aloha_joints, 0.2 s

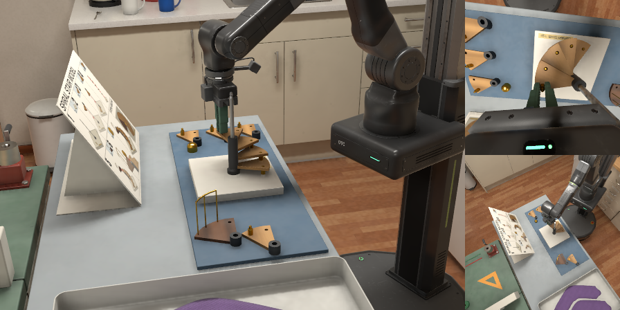R joints 4 37 84 0 58 9, 556 -99 983, 0 1 -100, 23 97 1, 10. Torso joints 484. Base. Camera 1287 1057 1572, -49 -75 -44, -83 56 -3
[0.070, 0.645, 1.474, 0.007, 1.019, 0.162, 0.09, 0.484, 0.000, 0.000, 0.000]

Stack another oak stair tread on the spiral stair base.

[0.068, 0.647, 1.474, 0.003, 1.019, 0.166, 0.27, 0.484, 0.000, 0.000, 0.000]
